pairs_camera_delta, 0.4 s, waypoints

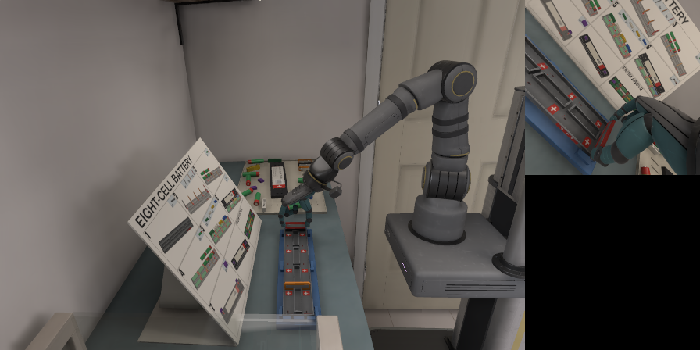R 86 127 891, 7 90 42, -99 2 10, 33, tips 14 7 104, 13 69 105, 5 37 53. Base. Camera 1389, -6 -91 -41

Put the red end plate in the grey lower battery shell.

position x=+0 y=+4 z=+2 rotation rx=+0.8 ry=-1.0 rz=-0.5 grip=-15 thumb thumb_x=+0 thumb_y=+13 thumb_z=-1 index index_x=+1 index_y=-13 index_z=-2 middle middle_x=+0 middle_y=+0 middle_z=+0
